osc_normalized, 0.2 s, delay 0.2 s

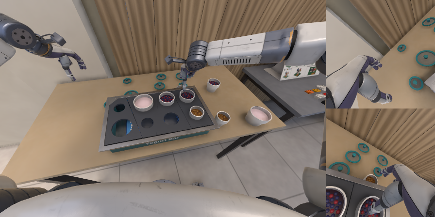R 617 -77 159, 0 0 -100, 100 2 0, 96, tips 15 -9 124, 24 102 125, 6 102 125, -10 41 65, -21 39 59. L 561 440 237, 0 0 -100, -100 -7 0, 80, tips 15 1 124, 23 -94 125, 6 -94 126, -10 -40 66, -21 -40 59. Base. Camera 126 5 535, 62 4 -78, 6 -100 0

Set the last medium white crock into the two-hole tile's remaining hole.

[0.146, -0.252, -0.008, -0.011, 0.003, -0.078, -1.00, 0.000, 0.000, 0.000, 0.000, 0.000, 0.000, 0.000, 0.000, 0.000, 0.000, 0.000, 0.000, 0.000, 0.000, 0.000, 0.000, 0.000, 0.000, 0.000, 0.000, 0.000, -0.65, 0.000, 0.000, 0.000, 0.000, 0.000, 0.000, 0.000, 0.000, 0.000, 0.000, 0.000, 0.000, 0.000, 0.000, 0.000, 0.000, 0.000, 0.000]
